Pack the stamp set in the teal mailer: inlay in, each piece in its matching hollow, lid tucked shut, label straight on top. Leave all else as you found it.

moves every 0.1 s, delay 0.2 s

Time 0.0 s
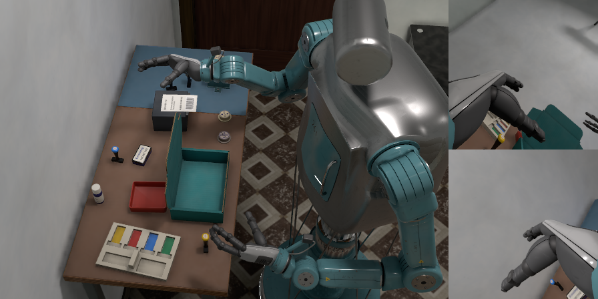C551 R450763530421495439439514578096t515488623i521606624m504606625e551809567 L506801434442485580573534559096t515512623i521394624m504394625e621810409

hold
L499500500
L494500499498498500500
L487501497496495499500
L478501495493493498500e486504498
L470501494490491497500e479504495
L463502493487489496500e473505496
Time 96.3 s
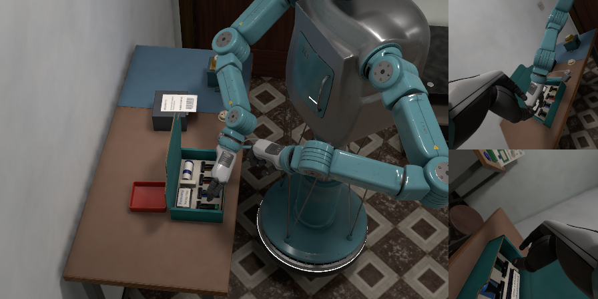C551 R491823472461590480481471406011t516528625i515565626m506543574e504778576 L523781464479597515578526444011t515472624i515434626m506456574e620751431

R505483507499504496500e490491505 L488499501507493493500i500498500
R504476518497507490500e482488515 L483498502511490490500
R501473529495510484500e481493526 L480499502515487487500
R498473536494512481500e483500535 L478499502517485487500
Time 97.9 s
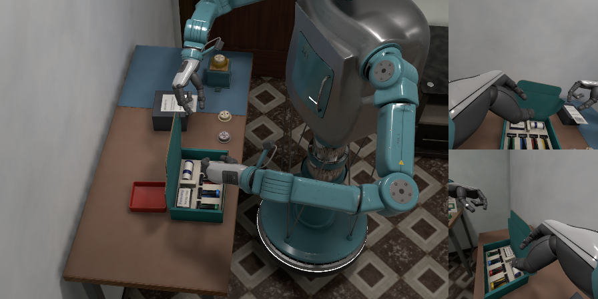C551 R475788528538572443423491437014t515526625i515567626m506544574e495775639 L492779468474548584596504528014t515473624i515432626m506456574e600771435

R461490532484511485500 L490501502512491502500
R465489532484511486500 L495501501506495501500
R471489531484510487500e512502517 L498500500
R480490525487508491500
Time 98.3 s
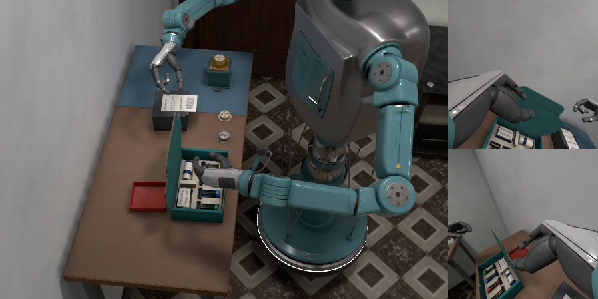C551 R458783541541548422413497452014t515526625i515567626m506544574e500775649 L487779469462531587591500541014t515473624i515432626m506456574e600775437

R488493518491505494500
R495496509495503497500
R499499502498501499500
hold
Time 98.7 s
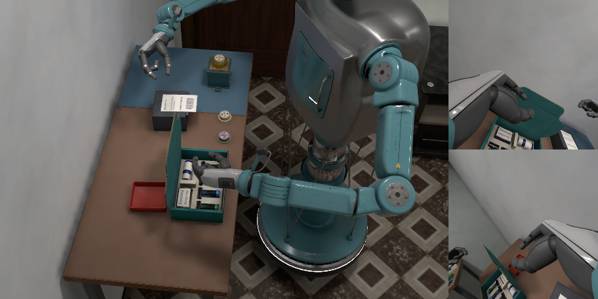C551 R452779549538532413408500460014t515526625i515567626m506544574e504776654 L487779469461531587591500541014t515473624i515432626m506456574e600775437

hold
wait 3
R501500499
hold
hold
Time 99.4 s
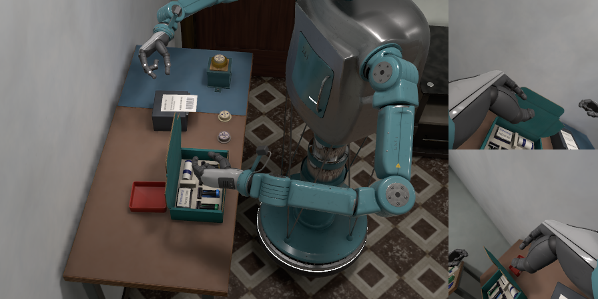C551 R452779549538531413409500460014t515526625i515567626m506544574e504776654 L487779469461531587591500541014t515473624i515432626m506456574e600775437

hold
B500503498
B500510492
B499520482
B499532473
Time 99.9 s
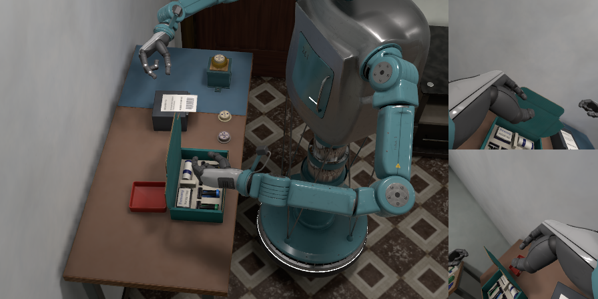C551 R453779549537531413408500460014t515526625i515567626m506544574e506776653 L487779469462531587592500540014t515473624i515432626m506456574e599775435

B500542466
B500549459
B500555453
B501560449
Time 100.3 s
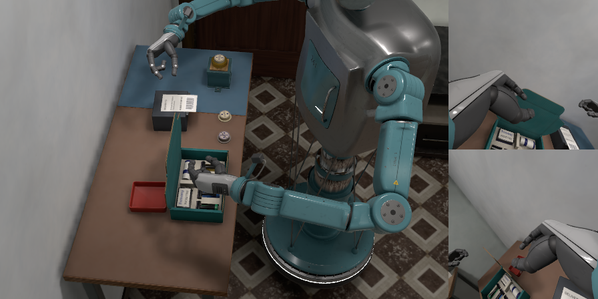C551 R459779547528531409405500470014t515526625i515567626m506544574e522776645 L485779464472531591595500530014t515473624i515432626m506456574e593775419

B501564447
B501565446
B501563446
B501560448
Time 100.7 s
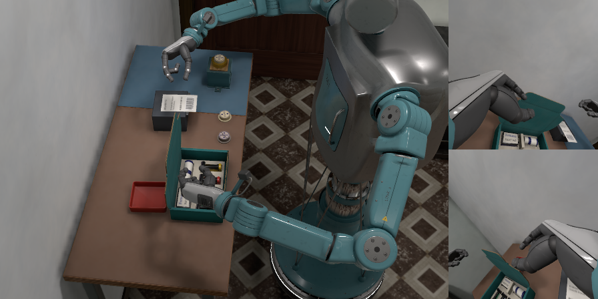C551 R468779543513531406401500486014t515526625i515567626m506544574e547776629 L480779457487531594599500514014t515473624i515432626m506456574e579775395

B501556452
B500550458
B500542464
B500533472
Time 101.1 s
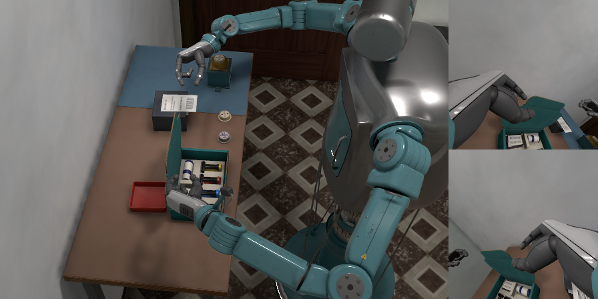C551 R476779538499531405400500501014t515526625i515567626m506544574e566776612 L474779451501531595600500499014t515473624i515432626m506456574e563775375

B500523480
B499512489
hold
hold
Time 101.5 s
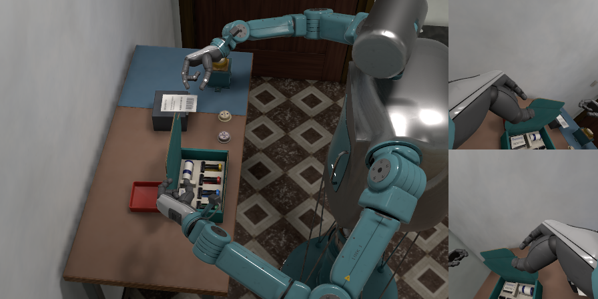C551 R479779535492531405400500508014t515526625i515567626m506544574e574776604 L471779449508531595600500492014t515473624i515432626m506456574e555775368

hold
hold
hold
hold
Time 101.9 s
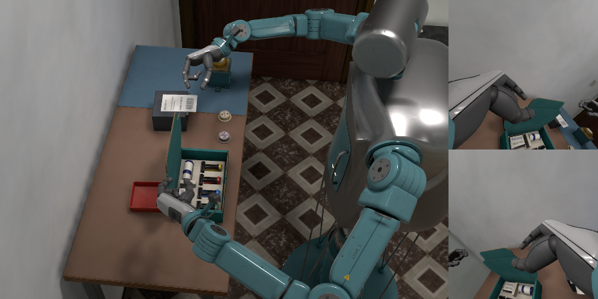C551 R479779536492531405400500508014t515526625i515567626m506544574e574776604 L472779450507531595600500492014t515473624i515432626m506456574e556775368

hold
hold
R495501495 L493502506
R489503489 L485505513
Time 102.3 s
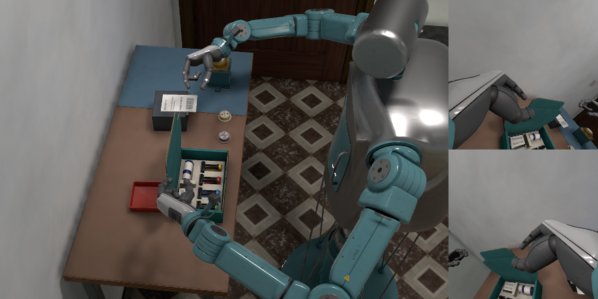C551 R479779536492531405400500508014t515526625i515567626m506544574e574776604 L472779450507531595600500492014t515473624i515432626m506456574e556775368

R480505484 L477508519500499500500
R473506481500499500500 L475510523
R474506478 L483508522
R480507476 L494507519
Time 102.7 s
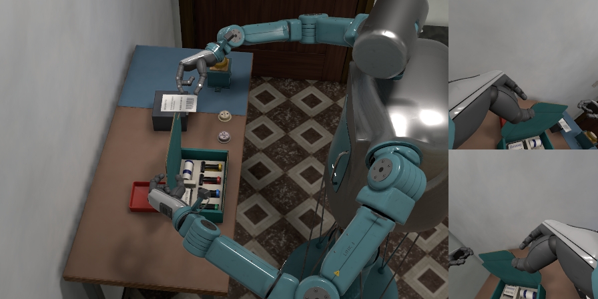C551 R471781530493531405400500507014t515526625i515567626m506544574e566779597 L463782457507531595600500493014t515473624i515432626m506456574e548778376

R489506479 L500503511
R496505485
R498503493
hold
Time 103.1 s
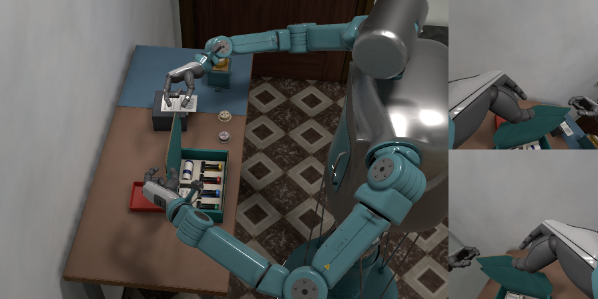C551 R466783521494531405400500507014t515526625i515567626m506544574e560781591 L462784462507531595600500493014t515473624i515432626m506456574e545779380

R500500500
hold
R500500499t500504500i500496500 L500501501t500496500i500504500
R499503492t500506500i500494500 L500503508t500494500i500506500
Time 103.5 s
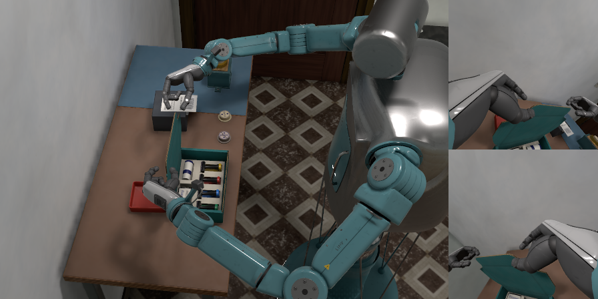C551 R465784520493531405400500507014t515526625i515567626m506544574e560781591 L462784462507531595600500493014t515473624i515432626m506456574e545779379

R499505484t500506500i500494500 L501505516i500506500
R498506481t499505500i500493500 L501506519t500495500i500506500
R499506482t500505500i501493500 L501506518t500495500i500506500
R499504489t500505500i501493500 L501503511t500495500i501506500
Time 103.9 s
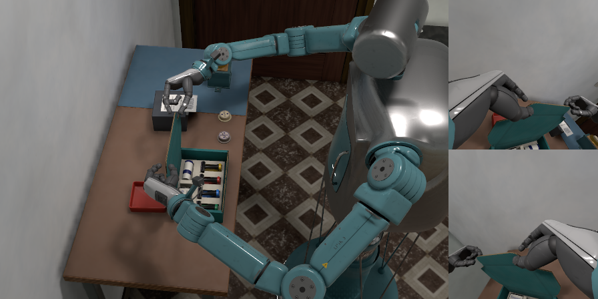C551 R465785515493531405400500507004t515533625i516560626m506544574e558782588 L462786467507531595600500493005t515468625i515439626m506456574e544780382

R500501496t500505500i501493500 Lt500495500i501507500
R500500500500500499500t500505500i501494499 Lt500495500i501507500
Rt500506500 Lt500495500
Rt500504499i500495499 Lt500498499
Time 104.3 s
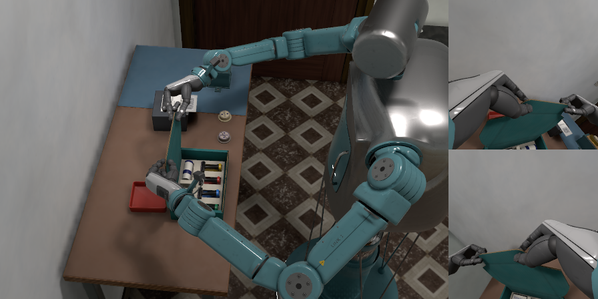C551 R465786512494531405400500507000t515538625i517553626m506544574e557782587 L462786470507531595600500493000t515462625i516446626m506456574e543781383

R500500500500500501500t501509496i501491497m500500498 L500500500500500501500t501494498i501507498m500500499
R501501500500500506500t501513494i502486495m500500497 L500501500501500506500t501489496i502513496m500500497
R502501500501500512500t501514494i502485494m500500497 L501501499501500512500t501487495i502515494
R502501500501500515500m500500497 L502501500501500515500m500500497
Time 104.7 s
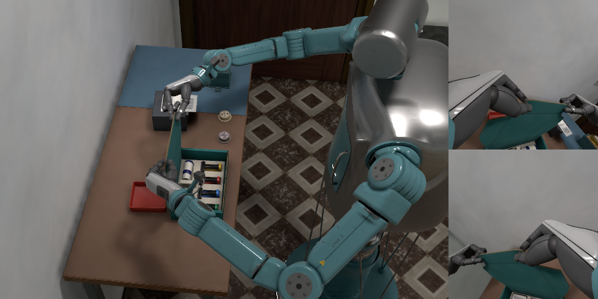C551 R465786512493531405400497507000t516539624i517552626m506544572e558783587 L462786470506531595600503493000t515461625i516448626m506456573e544782384

R502501500501500517500m500500497 L502501500501500517500t501485495i503514495m500500497
R502502500502499518500m500500497 L502502499502500518500m500500497
R502502500502499518500m500500497 L502502499501501518500m500500497
R503503500502498518500 L503502500500502518500
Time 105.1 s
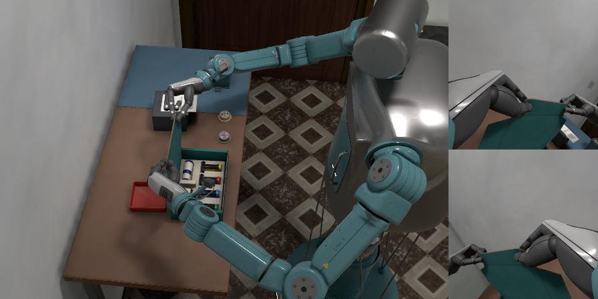C551 R466786512486530406404473506000t516539624i516551626m506544569e561790583 L463787470498530595596528493000t517461625i519448626m506456569e549790388

R503503500503497518500m500500497 L504502500500504518500t498486495m500500497
R504504500504496518500 L504503500500504518500
R504504500504496518500t498513496m500500497 L504503500499504519500m500500497
R503505500504496517500 L504504500498504519500
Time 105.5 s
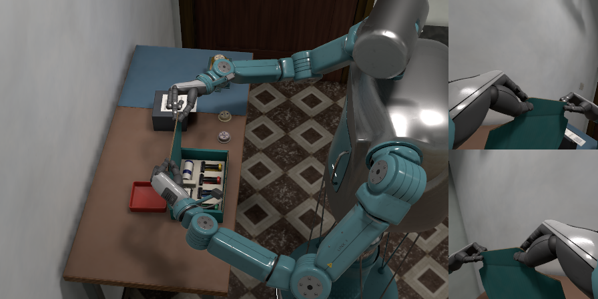C551 R467787512482529406414448501000t518539624i516552626m506544565e564798573 L464787470494529596585551490000t519461625i520448626m506456566e552798397

R502505500505496517500 L504504501498504518500
R502506500505496517500t496513495m500501499 L504505501497504518500m500499498
R502507499506497517500 L504506501497504518500
R502507499506498517500 L503507501497503518500
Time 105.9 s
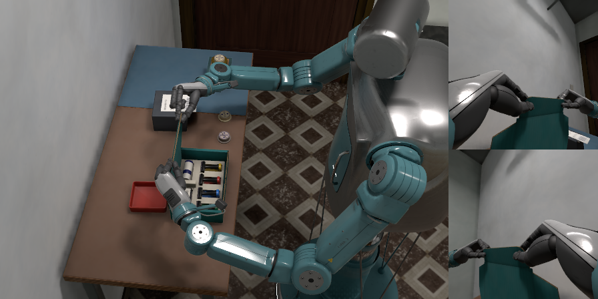C551 R469787512479529407431428493000t519540624i516552626m506544563e563801566 L466787470491529595567572484000t520461625i520447626m506456563e553801404

R502508499506497517500t494511496i503484494 L503508501496503518500
R501508499506497517500 L503509502496503518500t494487495i499517494
R500509499507498517500 L502509502496502517500e495498504
R501508499507499517500 L502508501495502517500
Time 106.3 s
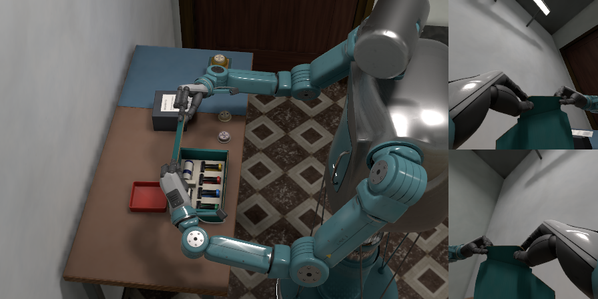C551 R470788512475530408452414485000t518541624i516554626m506545563e562801562 L467788470487530595545587479000t519460624i518447626m506455562e551801409

R502507499507498517500 L502508500495502518500
R502506499505499517500 L502507500497501518500
R502507499503499517500e494496497 L502507500499500518500
R502507500503500518500 L502507500500500518500
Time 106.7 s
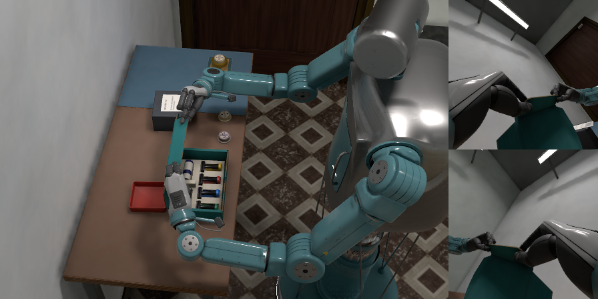C551 R471791511468530410476406477000t517540624i517553626m506545563e559800559 L468791470481530593521594474000t517460624i516447626m506455562e549800411

R501507500503500517500 L501507500500500517500
R501507499502500513500 L500508500500500513500
R500507499501499508500 L500508500499501508500
R499508500501499504500 L499508500499501504500
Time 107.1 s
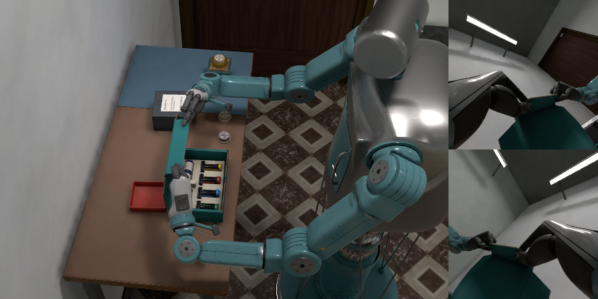C551 R472793511461524411498403475000t517539624i517553626m506545563e557799558 L469793470474523594498597476000t516460624i516447626m506455562e547800414

R499509500 L498509500
R498509500 L498509500
R497509500 L497509500
R496508500 L495508500
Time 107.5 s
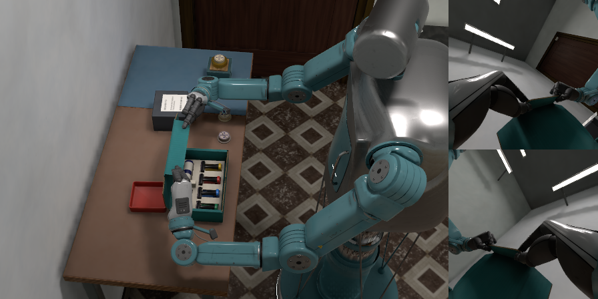C551 R472796511461523411502403474000t515539624i517553626m506545563e555797557 L469796470473522594494597476000t514461624i516447626m506455562e545798415

R496508500 L495508500
R497506500
R498503500
R500500500501500497500 L500501500498500497500t503486495
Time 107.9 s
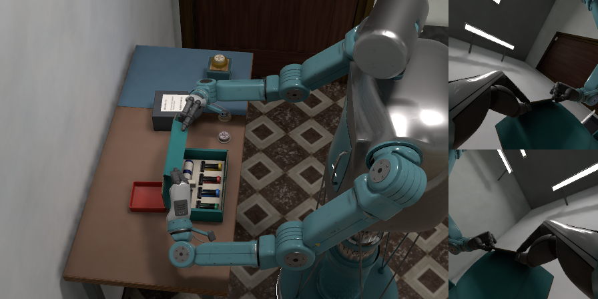C551 R470798511461522411503403475000t513539624i517553626m506545563e553796556 L468798470474522594494597476000t513461624i516447626m506455562e543797416

R502498500501500495500 L502498500498500495500
R504494500500500493500 L504494499498500493500
R504491500500500491500 L504491499498500492500
R503491500500500492500 L503491500498500492500
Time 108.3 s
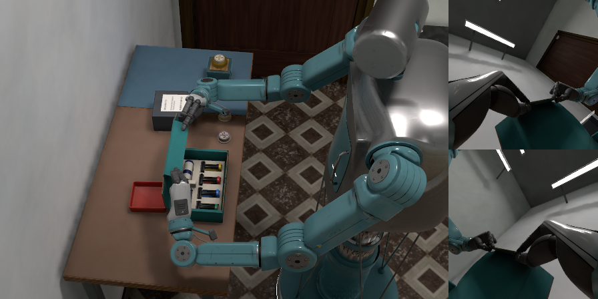C551 R471796511462524411497403475000t513539624i517552626m506545563e555798557 L469796470475524594500597475000t513461624i516448626m506455562e546799415

R502493500500500494500t501513495 L502493500499500494500
R501496500
L500499500499500499500
R500500500
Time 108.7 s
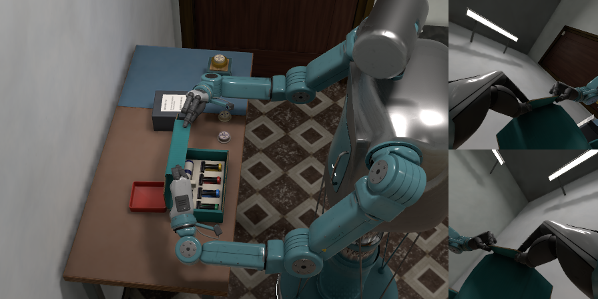C551 R472793511465527411489404475000t515538624i517552626m506545563e559800558 L470793470477527594508596474000t515461625i516448626m506455562e549801413

hold
L500500500500500500500
hold
hold
R499500501
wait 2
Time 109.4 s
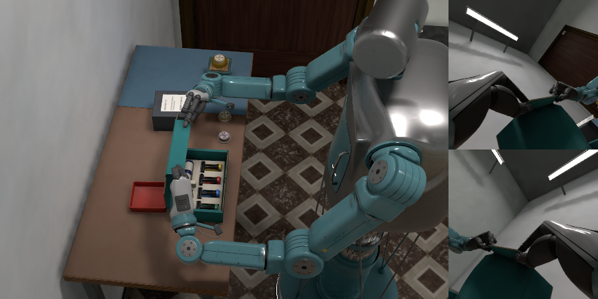C551 R472793511465527411489404475000t515538624i517551626m506545563e558800558 L470793470477527593508596474000t515461625i516448626m506455562e549801413

hold
R499498501500500493500t500507498i501493498 L498498500499500493500t501493498i501507498
R498495501499500486500t500501500i500499500 L497495500499500486500t500499500i500501500
R498493501497501483500t500499500i500501500 L497493500500500483500t500501500i500499500e504501489
R497493501495501482500t500499500i500502500 L497493500501499482500t500501499i500498500e505501489
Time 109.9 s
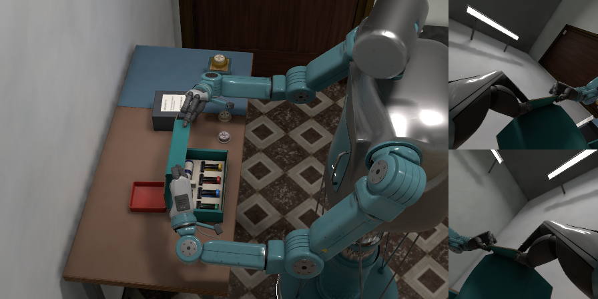C551 R472793511467530410482405475000t515538625i517552626m506545563e559800559 L469793470479529593515595473000t515462625i516448626m506455562e550801412

R496494501494501481500t500498499i500502500 L497494500503499481500t500501499i500497500e505501491
R496494501494502482500t500498499i500504500 L496495500503498481500t500502500i499494501
R496495501494502483500t500493499i498516500m500499504 L496496499503498482500t500507500i498484501m500501504
R497496502495502485500t500487499i498522498m500498507e505500511 L497496498503498484500t500513499i498478499m500501506
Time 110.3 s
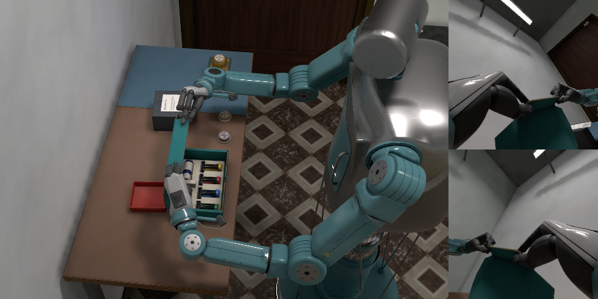C551 R471790512474532409457412482000t515534625i517551625m506545563e562801562 L468790470487531594540588476000t515465625i517448626m506455562e551801408

R500496508497501490500t500491500i498516499m500498507 L499495492502498490500t500509499i498484499m500501509
R504494516499501495500t500497500i499505499m500500504 L501494484500499496500t500503500i500496499
R505493523500501496500t500502501i500498501m500501504 L501493477499499497500m500500505
R504494525500502494500t500502500 L500494474499498494500
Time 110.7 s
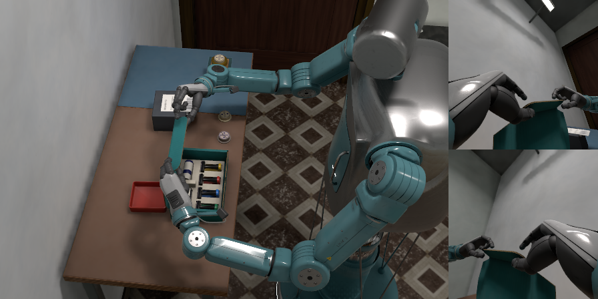C551 R470788514478531408440421488017t515524624i515570625m506543570e564801567 L467788468490531595557580480018t515475624i515429626m506457570e553801403

R501497522501503490500 L497498478497497489500m500500502
R498501517502505485500m500500502 L495502484496496485500i500501500
R496504513502505483500 L494504488495495484500
R496505511502505482500 L494505490495495483500
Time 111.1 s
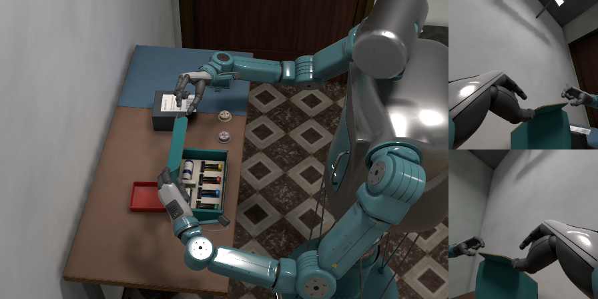C551 R471786524478535409431429489014t515526624i515568626m506544573e567799576 L467787458491535593567571480015t515474625i515432626m506457573e555798394

R495505510503505482500 L494505490495495483500
R495506510503505483500 L494505490495495483500
R495505511502505483500e498479523 L494505491495494483500e494477476
R495506511502505482500 L493505491494494483500
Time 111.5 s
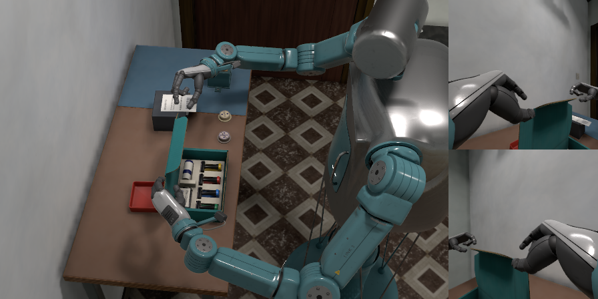C551 R469789529482544412414450493014t515526624i515568626m506543574e567792586 L465789453494543590584551481015t515474625i515432626m506457574e554792384

R495505511502506482500 L493505490494495483500
R495506510503506482500 L493506490495495483500
R495505510503505482500 L493506490495495483500
R495506510502505482500 L494506491495495483500
